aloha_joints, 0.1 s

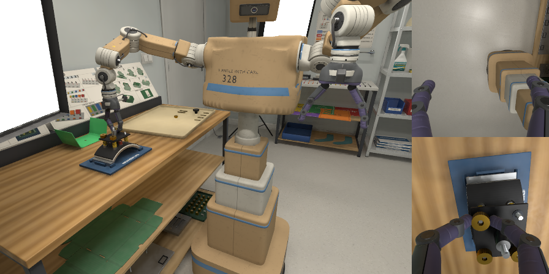R joints -50 119 33 94 -66 16 35, 357 -508 123, 0 0 -100, 14 99 0, 21, tips 0 -19 146, 0 19 146. L joints 143 35 -134 101 -74 38 -125, 389 332 284, 0 0 -100, 0 -100 0, 126, tips 0 75 146, 0 -74 147. Torso joints 505. Base. Camera 1069 297 485, -83 -41 -38, -44 90 -2
[2.495, 0.614, -2.332, 1.755, -1.293, 0.660, -2.188, 1.00, 0.000, 0.075, 0.146, 0.000, -0.074, 0.147, -0.875, 2.073, 0.568, 1.635, -1.157, 0.278, 0.608, 0.16, 0.000, -0.019, 0.146, 0.000, 0.019, 0.146, 0.505, 0.000, 0.000, 0.000]

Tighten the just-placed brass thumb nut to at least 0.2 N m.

[2.495, 0.614, -2.333, 1.755, -1.293, 0.660, -2.188, 1.00, 0.000, 0.075, 0.146, 0.000, -0.074, 0.147, -0.836, 2.108, 0.482, 1.643, -1.099, 0.308, 0.128, 0.19, 0.000, -0.021, 0.146, 0.000, 0.021, 0.146, 0.505, 0.000, 0.000, 0.000]
